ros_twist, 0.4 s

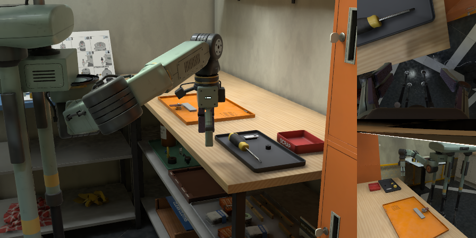R 578 -54 90, 1 -1 -100, -9 -100 0, 107. Base. Camera 408 -1175 482, 8 95 -29, 100 -9 -2

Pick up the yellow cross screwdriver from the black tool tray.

twist: {linear: {x: 0.116, y: 0.144, z: 0.020}, angular: {x: -0.08, y: -0.23, z: -1.26}}
gripper: {position: 0.049}
cmd_vel: {linear: {x: 0.000, y: 0.000}, angular: {z: 0.000}}
